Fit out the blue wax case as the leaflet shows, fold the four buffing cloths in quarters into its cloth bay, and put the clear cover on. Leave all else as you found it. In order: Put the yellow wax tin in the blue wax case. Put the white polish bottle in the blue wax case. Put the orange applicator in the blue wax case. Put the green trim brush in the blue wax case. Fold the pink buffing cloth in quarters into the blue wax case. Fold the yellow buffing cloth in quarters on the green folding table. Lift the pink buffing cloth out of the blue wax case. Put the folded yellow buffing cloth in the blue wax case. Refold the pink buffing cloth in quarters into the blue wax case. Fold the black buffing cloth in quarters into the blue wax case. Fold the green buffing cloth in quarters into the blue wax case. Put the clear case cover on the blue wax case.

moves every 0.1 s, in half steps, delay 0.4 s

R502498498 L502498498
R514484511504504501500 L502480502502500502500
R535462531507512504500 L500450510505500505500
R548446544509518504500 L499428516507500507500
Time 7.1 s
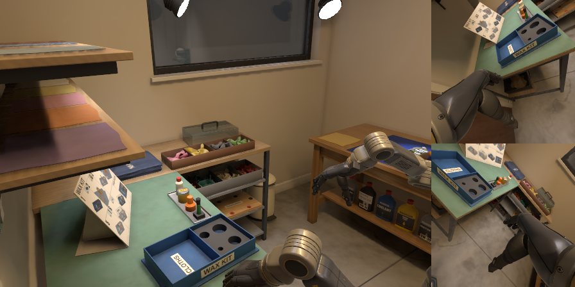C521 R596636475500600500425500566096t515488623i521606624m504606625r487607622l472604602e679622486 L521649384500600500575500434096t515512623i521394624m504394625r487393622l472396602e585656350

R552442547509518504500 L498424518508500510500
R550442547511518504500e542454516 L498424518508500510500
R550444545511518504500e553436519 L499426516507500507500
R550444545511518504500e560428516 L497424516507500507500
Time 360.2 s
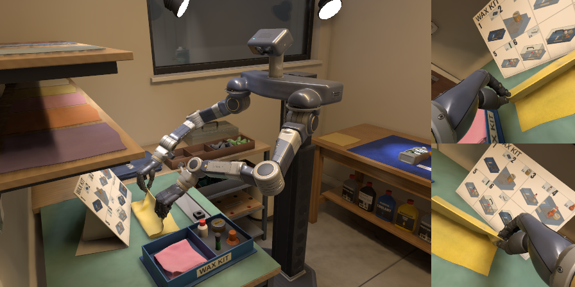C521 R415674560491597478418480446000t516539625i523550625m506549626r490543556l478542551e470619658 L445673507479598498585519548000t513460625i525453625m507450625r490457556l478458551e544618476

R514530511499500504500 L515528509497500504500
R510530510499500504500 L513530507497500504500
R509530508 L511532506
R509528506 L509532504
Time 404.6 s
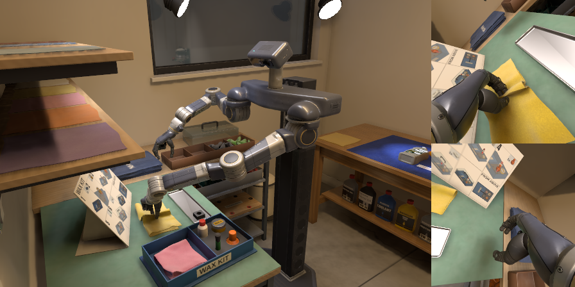C521 R428653614500600500402500480050t515514624i523579626m506579625r491541566l479539559e493591688 L430689531497600502548503412003t515461623i523442625m505443624r490457556l478458551e515620507

L506456499
L504458501
L502460500
L504458499
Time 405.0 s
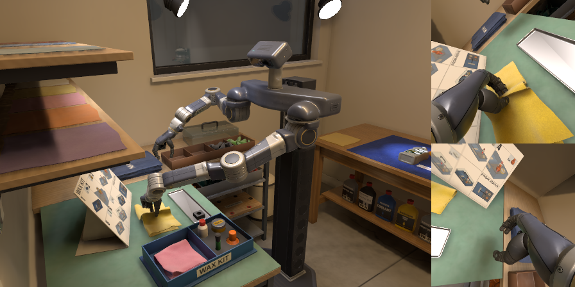C521 R428653614500600500402500480050t515514624i523579626m506579625r491541566l479539559e493591688 L430683531497600502548503412003t515461623i523443625m505443624r490457556l478458551e517619502

L505458497e498476487
L504458499
L504460499
L504460499
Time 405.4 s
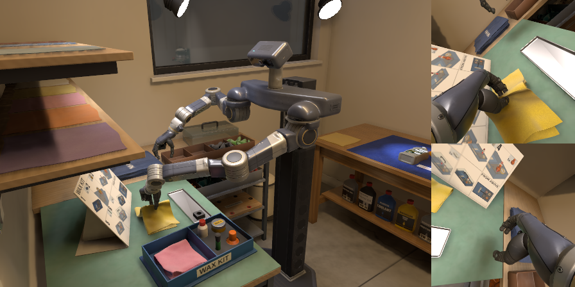C521 R428653614500600500402500480050t515514624i523579626m506579625r491541566l479539559e493591688 L430675531497600502548503412003t515461623i523443625m505443624r490457556l478458551e517615499

L504460499
L505458497
L505460497
L505460497
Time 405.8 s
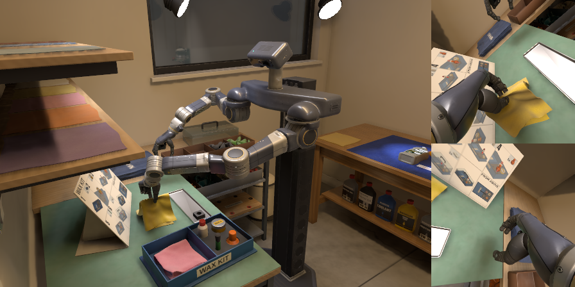C521 R428653614500600500402500480050t515514624i523579626m506579625r491541566l479539559e493591688 L430666531497600502548503412003t515461623i523443625m505443624r490457556l478458551e518611496

L504458499
L504458499
L504460499e496476501
L504468499e496476501
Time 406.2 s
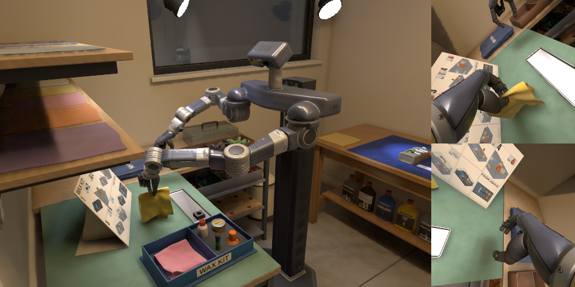C521 R428653614500600500402500480050t515514624i523579626m506579625r491541566l479539559e493591688 L430658530497600502548503412003t515461623i523443625m505443624r490457556l478458551e518607494

L502476498
L504486499
hold
hold
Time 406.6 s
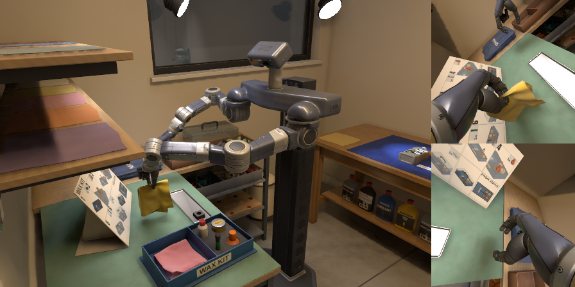C521 R428653614500600500402500480050t515514624i523579626m506579625r491541566l479539559e493591688 L431649530497600502548503412003t515461623i523443625m505443624r490457556l478458551e518602494

L502498500
hold
hold
L504498499
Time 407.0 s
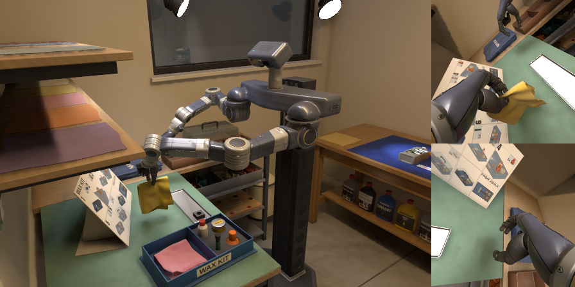C521 R428653614500600500402500480050t515514624i523579626m506579625r491541566l479539559e493591688 L431647530498600502548503412003t515461623i523443625m505443624r490457556l478458551e518601494

hold
hold
hold
hold
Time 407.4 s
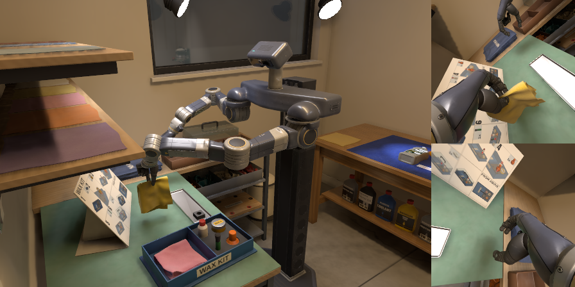C521 R428653614500600500402500480050t515514624i523579626m506579625r491541566l479539559e493591688 L430647530498600502548503412003t515461623i523443625m505443624r490457556l478458551e518601494

hold
hold
hold
hold
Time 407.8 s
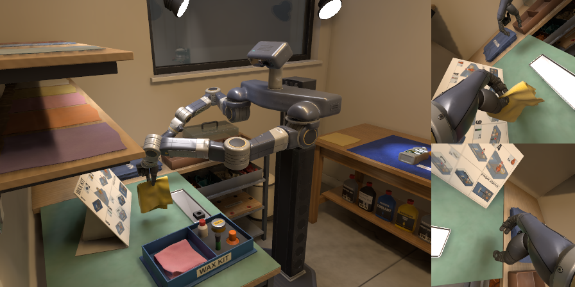C521 R428653614500600500402500480050t515514624i523579626m506579625r491541566l479539559e493591688 L430647530498600502548503412003t515461623i523443625m505443624r490457556l478458551e518601494

hold
hold
hold
hold
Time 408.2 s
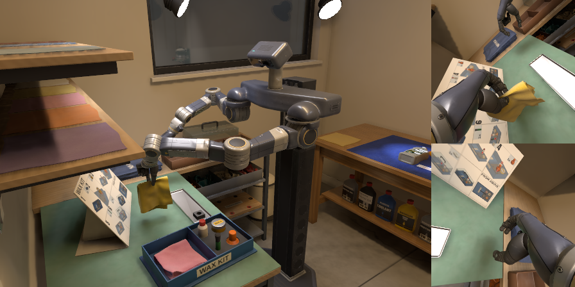C521 R428653614500600500402500480050t515514624i523579626m506579625r491541566l479539559e493591688 L430647530498600502548503412003t515461623i523443625m505443624r490457556l478458551e518601494

hold
hold
hold
hold
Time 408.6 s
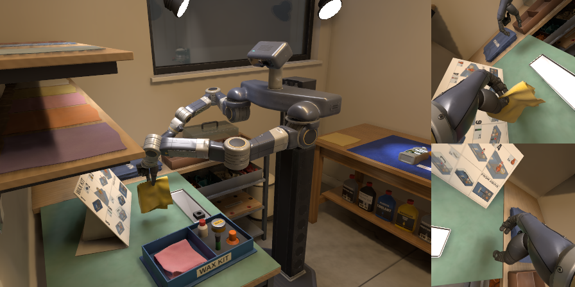C521 R428653614500600500402500480050t515514624i523579626m506579625r491541566l479539559e493591688 L430647530498600502548503412003t515461623i523443625m505443624r490457556l478458551e518601494

hold
hold
hold
hold
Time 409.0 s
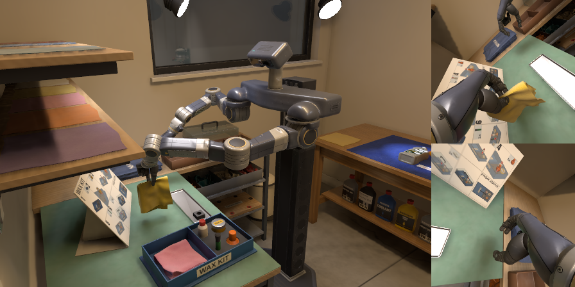C521 R428653614500600500402500480050t515514624i523579626m506579625r491541566l479539559e493591688 L430647530498600502548503412003t515461623i523443625m505443624r490457556l478458551e518601494

hold
hold
L506500491500498500500
L510504482
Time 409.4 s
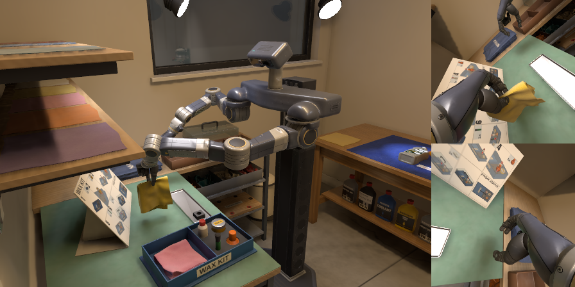C521 R428653614500600500402500480050t515514624i523579626m506579625r491541566l479539559e493591688 L430647530498600502548503412003t515461623i523443625m505443624r490457556l478458551e518601494

L512506470500496500500
L513508464500496498500
L514508462500496498500
L513508464498496500500
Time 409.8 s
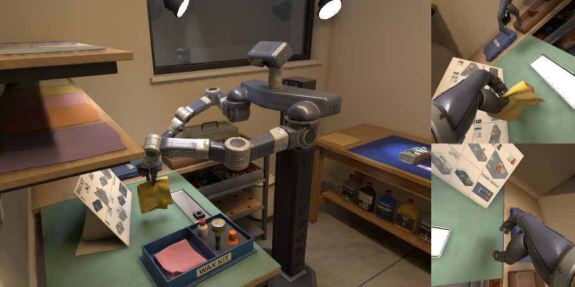C521 R428653614500600500402500480050t515514624i523579626m506579625r491541566l479539559e493591688 L431648528498600502549503413003t515461623i523443625m505443624r490457556l478458551e518602492

L513508464498496500500
L512510462500496500500
L512510462500496500500
L514508460498496500500
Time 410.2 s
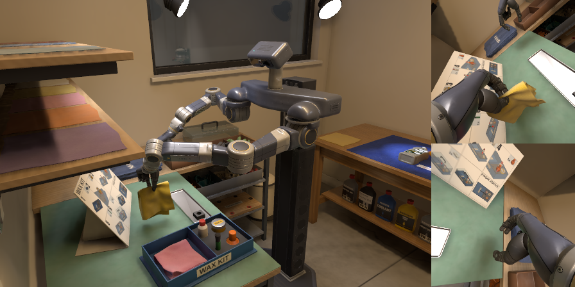C521 R428653614500600500402500480050t515514624i523579626m506579625r491541566l479539559e493591688 L433650519498600501552502415003t515461623i523443625m505443624r490457556l478458551e521603488

L514508460498496498500
L514510462500496498500e510498490
L514510462500494500500
L514508460
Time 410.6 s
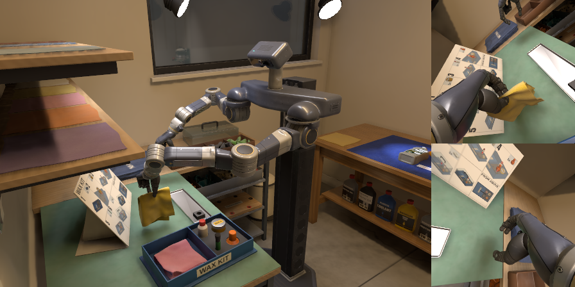C521 R428653614500600500402500480050t515514624i523579626m506579625r491541566l479539559e493591688 L435652512499600501554501416003t515461623i523443625m505443624r490457556l478458551e524605485

L518508463500496500500
L520508463
L521506463504498503500
L523504464505500503500
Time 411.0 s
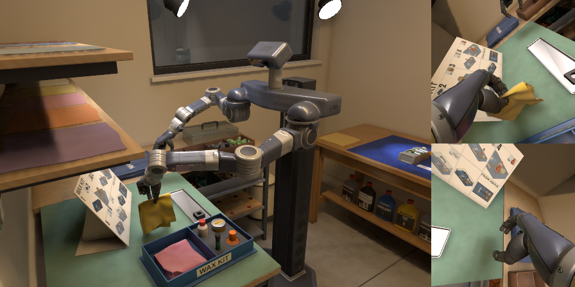C521 R428653614500600500402500480050t515514624i523579626m506579625r491541566l479539559e493591688 L438654503499600501557501418003t515461623i523443625m505443624r490457556l478458551e527605482

L525504466505500503500
L525504468505500503500
L525504468505500505500
L527504467505500505500e524510482
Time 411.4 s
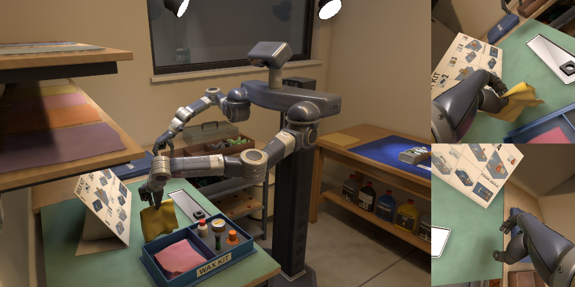C521 R428653614500600500402500480050t515514624i523579626m506579625r491541566l479539559e493591688 L441656495498600503558503419003t515461623i523443625m505443624r490457556l478458551e531608477

L527508465505500503500e525504485
L527510465505500503500
L527510467505500503500
L527512469505500503500
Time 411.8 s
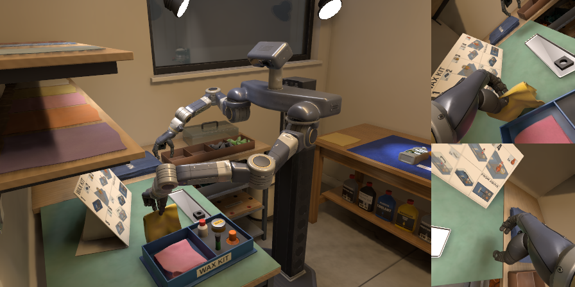C521 R428653614500600500402500480050t515514624i523579626m506579625r491541566l479539559e493591688 L446657488495600507558508419003t515460623i523443625m505443624r490457556l478458551e537610473

L524514470505500503500
L525518468505500503500
L524518470504500503500
L524516472504500503500
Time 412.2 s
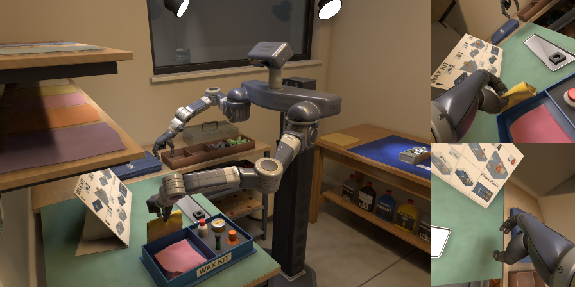C521 R428653614500600500402500480050t515514624i523579626m506579625r491541566l479539559e493591688 L452660480492599511558514420002t515460623i523443625m505443624r490457556l478458551e542613470

L524518472504500503500
L524518470504500503500
L527516469504500503500
L527514469
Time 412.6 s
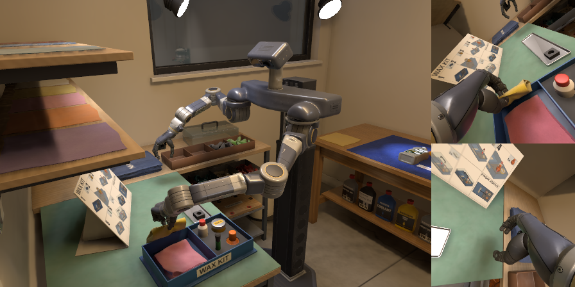C521 R428653614500600500402500480050t515514624i523579626m506579625r491541566l479539559e493591688 L456664474490598515558518420002t515460623i523443625m505443624r490457556l478458551e545616469

L525514468
L525514468
L524512470e502494498
L524512472
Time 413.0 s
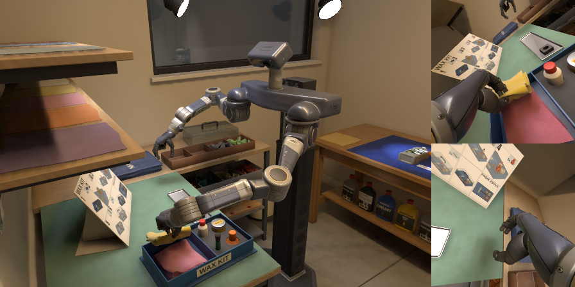C521 R428653614500600500402500480050t515514624i523579626m506579625r491541566l479539559e493591688 L461668468489598516557520421002t515460623i523443625m505443625r490457556l478458551e548618468

L524514472
L523518474
L521522476
L519524477
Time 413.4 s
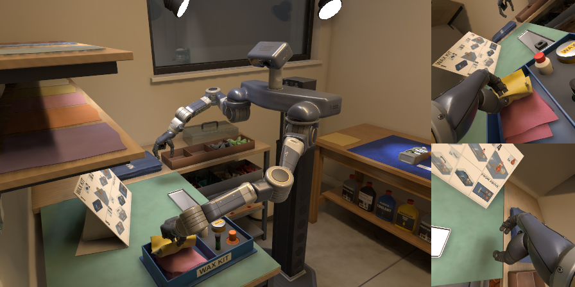C521 R428653614500600500402500480050t515514624i523579626m506579625r491541566l479539559e493591688 L466671460488598516557520421002t515460623i523443625m505443625r490457556l478458551e549618468

L515520485
L512514490
L507508497
L504502501
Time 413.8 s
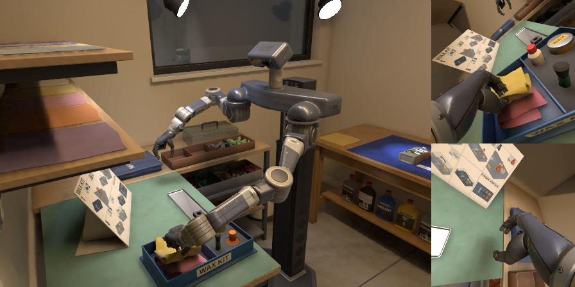C521 R428653614500600500402500480050t515514624i523579626m506579625r491541566l479539559e493591688 L470676455489598516557520421002t515460623i523443625m505443625r490457556l478458551e547619469

hold
hold
hold
hold
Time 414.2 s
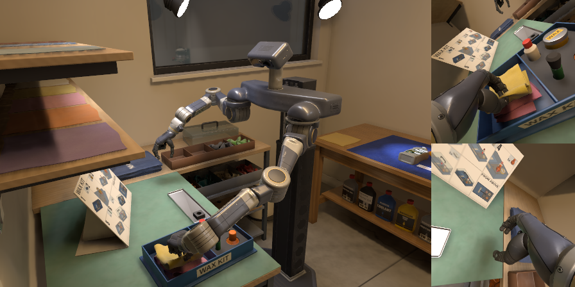C521 R428653614500600500402500480050t515514624i523579626m506579625r491541566l479539559e493591688 L471678454489598516557520420002t515460623i523443625m505443625r490457556l478458551e546619469

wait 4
L504502499
L505506497
L507506497
L506506499
L506508499
L504508499498500500500
L504508499495500497500
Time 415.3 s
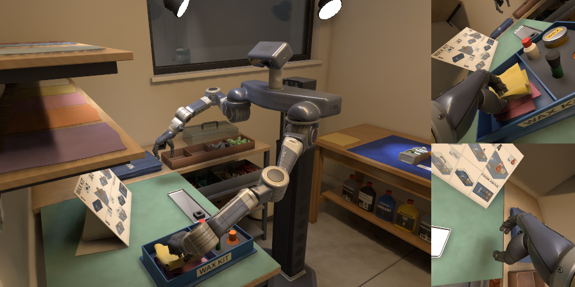C521 R428653614500600500402500480050t515514624i523579626m506579625r491541566l479539559e493591688 L471679453489598516557520420002t515460623i523443625m505443625r490457556l478458551e545619470

L506510499493500495500
L506508499495500497500
L504504501496500499500
L504502501
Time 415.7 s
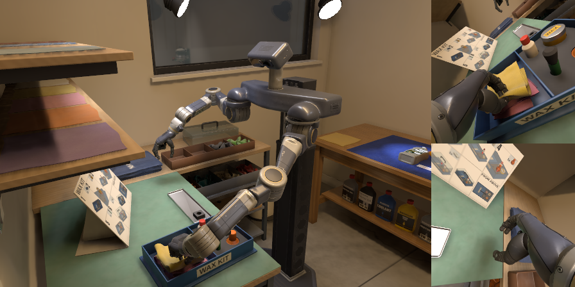C521 R428653614500600500402500480050t515514624i523579626m506579625r491541566l479539559e493591688 L472681452489598515557519420002t515460623i523443625m505443625r490457556l478458551e544619471

hold
hold
hold
Lt503482493i499510497m500509496
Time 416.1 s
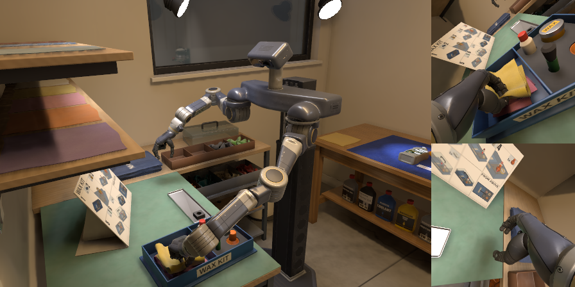C521 R428653614500600500402500480050t515514624i523579626m506579625r491541566l479539559e493591688 L472683452491599512558515420003t515460623i523443625m505443624r490457556l478458551e545620470

Lt501494497i500502498m501502498r500502504l501501503
Lt500507500i501494500m501493500r500504506l501503505
Lt500512501i501491500m501491500r500502505l500502504
Lt500513502i501491501m500490501r500500503l500501503
Li500495501m500495501r500500502
Lt500503501i500499501r500501503l501500502
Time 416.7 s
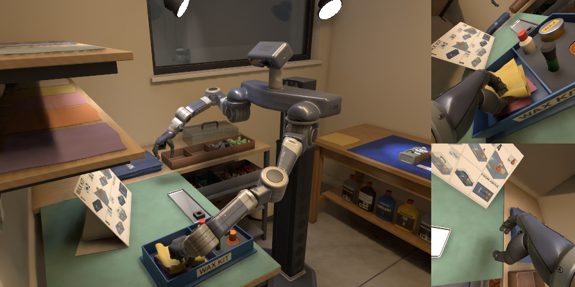C521 R428653614500600500402500480050t515514624i523579626m506579625r491541566l479539559e493591688 L472683452491599512558515420006t515462623i523441624m506442624r490459560l479460554e545620470

Lt500499500i500501500m500501500r500500502
Lm500501500r500500502l500500502
Ll500500502
Lr500500502
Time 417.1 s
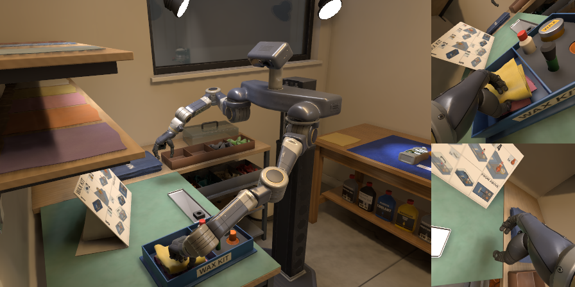C521 R428653614500600500402500480050t515514624i523579626m506579625r491541566l479539559e493591688 L472683452491599512558515420024t515473625i524434625m506434625r490460565l479461558e545620470

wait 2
L504484503
L502470502
L501458504
L500448508498498498500
L500442510497494495500e529476479
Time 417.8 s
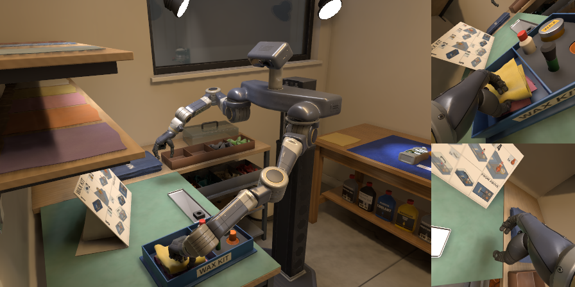C521 R428653614500600500402500480050t515514624i523579626m506579625r491541566l479539559e493591688 L472682452491599512558515420024t515473625i524434625m506434625r490460566l478461560e546620470

L499442516493492495500e533474478
L498444522491488492500e532476482
L497444524491486492500e525476485
L497448528491486492500e523474488
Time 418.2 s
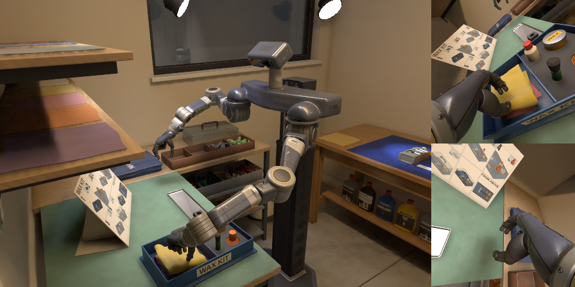C521 R428653614500600500402500480050t515514624i523579626m506579625r491541566l479539559e493591688 L472670454494599509560511421024t515473625i524434625m506434625r490460566l478461560e552616466

L497452534491484494500e519476487
L500460541495480497500e527480487
L503466545498478500500
L505472548500478500500
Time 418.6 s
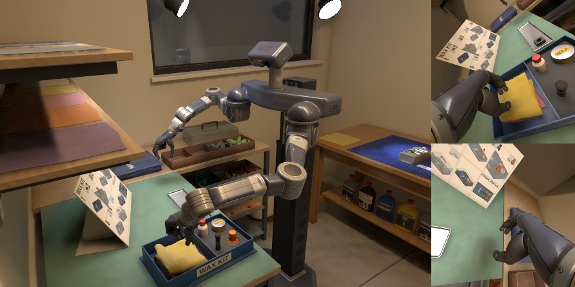C521 R428653614500600500402500480050t515514624i523579626m506579625r491541566l479539559e493591688 L471658459499600502568502427024t515473625i524434625m506434625r490460566l478461560e558611462

L504474552502478500500
L504476552502478500500
L504476552500478500500
L506474554500478500500e513470494
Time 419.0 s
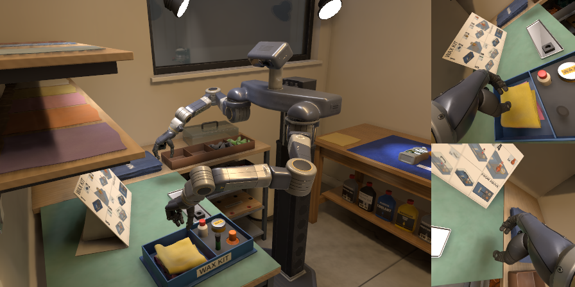C521 R428653614500600500402500480050t515514624i523579626m506579625r491541566l479539559e493591688 L471652468500600499578500438024t515473625i524434625m506434625r490460566l478461560e565607459

L505474556502476500500
L506474554502476500500
L504474552502478500500
L504476552500478500500
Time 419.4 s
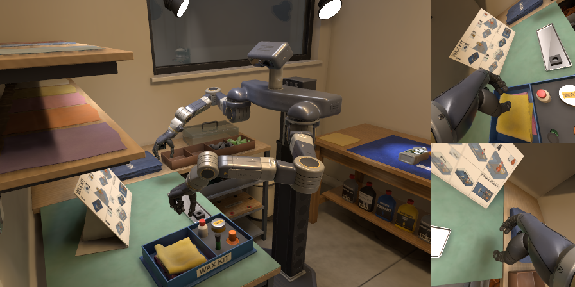C521 R428653614500600500402500480050t515514624i523579626m506579625r491541566l479539559e493591688 L471647479500600500587500451024t515473625i524434625m506434625r490460566l478461560e569603458

L504476552500478500500e491458502
L504476552500478500500e489454504
L504476552500478500500e487456506
L506476552500478500500e482456509
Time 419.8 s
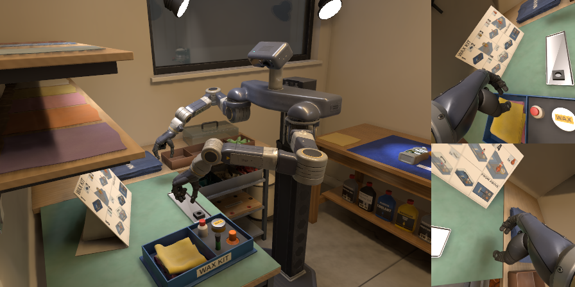C521 R428653614500600500402500480050t515514624i523579626m506579625r491541566l479539559e493591688 L472642491500600500595500467024t515473625i524434625m506434625r490460566l478461560e570596458

L504476550500478500500
L504480540500482500500
L503486527502486500500
L503492515
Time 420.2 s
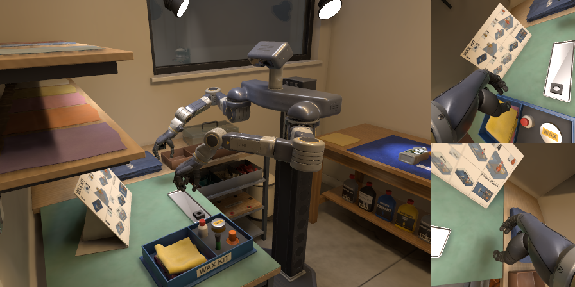C521 R428653614500600500402500480050t515514624i523579626m506579625r491541566l479539559e493591688 L472637502500600500599500483024t515473625i524434625m506434625r490460566l478461560e567586459

L503496505
hold
hold
hold
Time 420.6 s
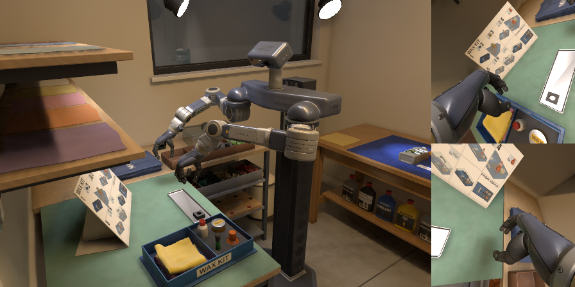C521 R428653614500600500402500480050t515514624i523579626m506579625r491541566l479539559e493591688 L472634508500600500600500494024t515473625i524434625m506434625r490460566l478461560e564581461

hold
L502500500
hold
hold
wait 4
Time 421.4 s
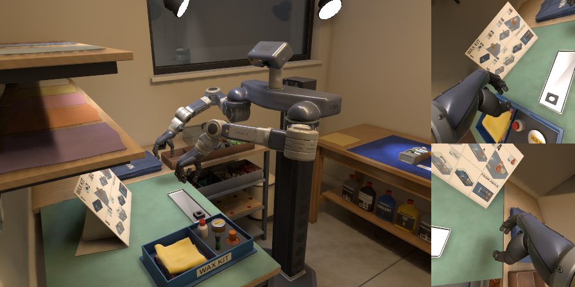C521 R428653614500600500402500480050t515514624i523579626m506579625r491541566l479539559e493591688 L472634508500600501600500494024t515473625i524434625m506434625r490460566l478461560e563581461

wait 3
L502506492t500505500i500495500m500495500
L500516482
L498526469
L498532461500500502500
L500536459e516522493
L500536459500500502500
L498536459
L498536459500500502500
